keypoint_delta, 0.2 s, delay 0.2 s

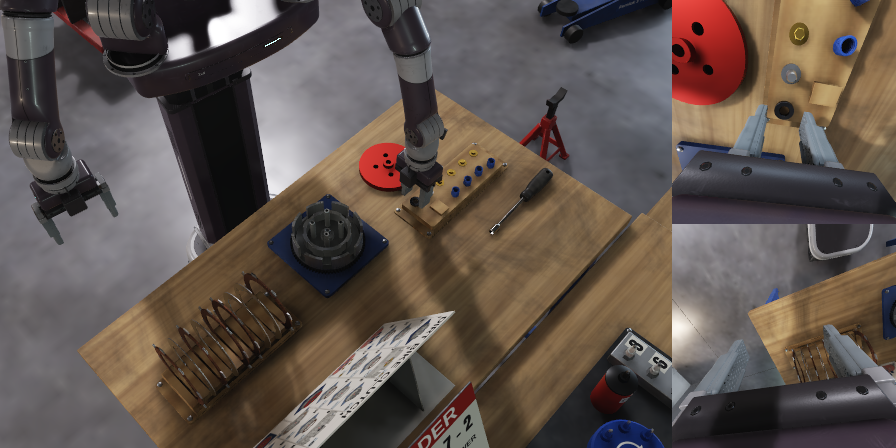R -473 1006 708, 0 100 0, 83 0 56, 94. L 154 1262 950, 0 100 0, 70 0 -71, 42. Base. Camera 2173, -2 82 57, 100 2 0

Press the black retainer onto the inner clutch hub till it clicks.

R501500500499499501499500501 L502517501489500511509499491 B500500500
